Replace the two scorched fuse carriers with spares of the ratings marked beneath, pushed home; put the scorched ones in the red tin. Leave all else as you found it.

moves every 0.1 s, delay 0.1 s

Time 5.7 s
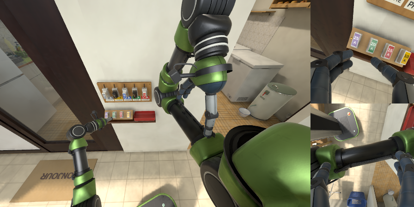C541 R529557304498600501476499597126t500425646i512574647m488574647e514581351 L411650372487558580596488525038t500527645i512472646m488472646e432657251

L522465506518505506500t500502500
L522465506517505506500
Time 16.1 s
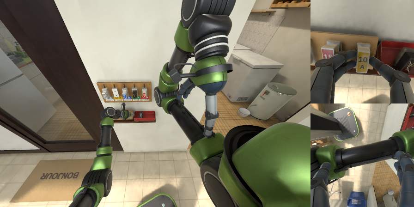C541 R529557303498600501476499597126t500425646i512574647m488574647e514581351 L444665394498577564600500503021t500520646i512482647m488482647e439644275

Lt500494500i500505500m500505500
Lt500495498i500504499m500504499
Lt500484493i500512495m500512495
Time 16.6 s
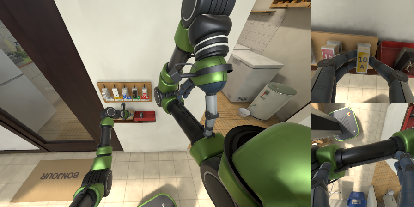C541 R529557303498600501476499597126t500425646i512574647m488574647e514581351 L444665394498577564600500503017t500517645i512484647m488484647e439644275

L500497497m500523490
L500492492
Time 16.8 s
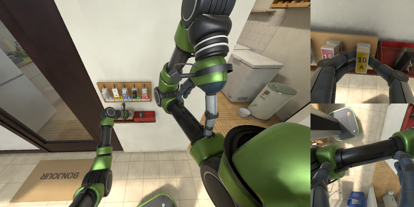C541 R529557303498600501476499597126t500425646i512574647m488574647e514581351 L444665394498577564600500503016t500516644i512484646m488484646e439645275

L500483485501500500500
L499473477502500500500t500474487
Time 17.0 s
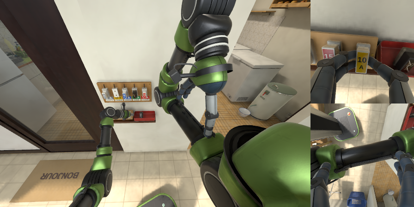C541 R529557303498600501476499597126t500425646i512574647m488574647e514581350 L444664393498577564600500503016t500516644i512484646m488484646e439645274

L497467473507500500500
L493466471514500500500
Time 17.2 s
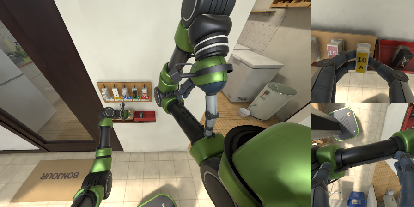C541 R529557303498600501476499597126t500425646i512574647m488574647e514581350 L444659389498576565600500503016t500516644i512484646m488484646e439648271

L490469473520500500500
L488470477523500500500
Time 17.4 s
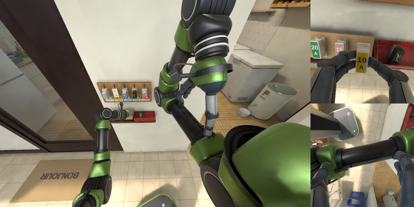C541 R529557303498600501476499597126t500425646i512574647m488574647e514581351 L444654386498572569600500503016t500516644i512484646m488484646e439649268

L487468483524500500500
L485464488525500500500
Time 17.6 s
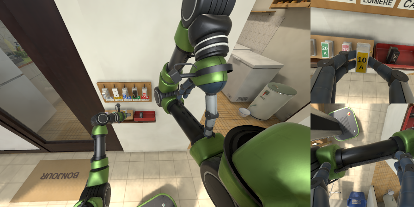C541 R529557304498600501476499597126t500425646i512574647m488574647e514581351 L441647381498559581600500503016t500516644i512484646m488484646e439655259

L485461493525500501500
L484459496525500501500
